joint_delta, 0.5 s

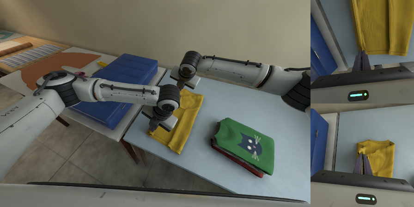R joints 86 25 -93 86 59 -75 96, 625 -119 900, 48 -6 -88, -45 -87 -19, 4. L joints 79 10 -93 104 73 -101 65, 379 30 850, 11 21 -97, -47 -85 -24, 3. Torso joints 350. Base. Head 3 50. Camera 147 4 1315, 64 3 -76, 5 -100 0

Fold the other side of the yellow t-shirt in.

R461588509569488522593501 L529409430455511498560502 T501 B500500500 E500499
